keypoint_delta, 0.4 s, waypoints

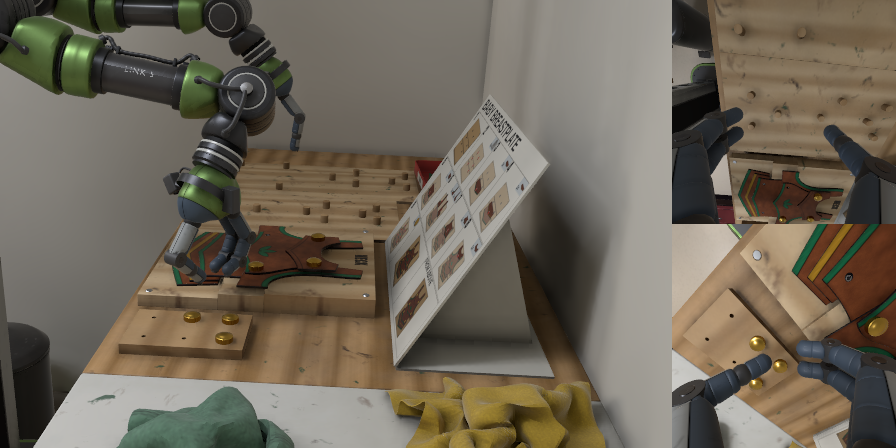R -146 422 956, 0 100 1, 59 -1 81, 24, tips 0 -21 129, 12 20 131, -12 20 130. L -114 350 1423, -1 100 -1, 100 1 -3, 89, tips 0 53 145, 12 -52 147, -12 -53 146. Base. Camera 453, 1 33 94, 100 -4 0

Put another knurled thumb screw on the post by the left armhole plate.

R481524468538499487460500508t500500500i500500500m500501501 L498499500505501500496501500t500500500i500499500m500500500 B500500500
